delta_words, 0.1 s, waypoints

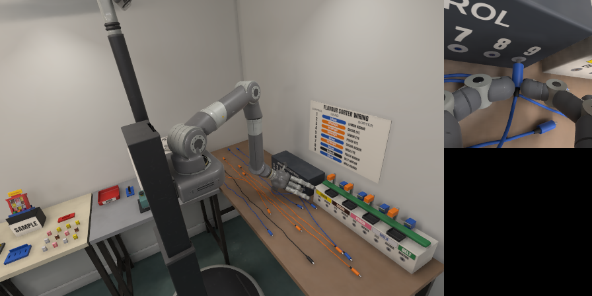R 313 838 1026, 78 62 -6, 31 -47 -83, 5, tips 0 -16 158, 30 95 176, 0 13 160, -30 95 176. Base. Camera 882, -6 45 89, 99 14 0

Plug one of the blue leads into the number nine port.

R right 2 near 3 tipaway 6 ccw 8 tipright 15 close 5t500507496i500501500m500489494r500500500 B500500501
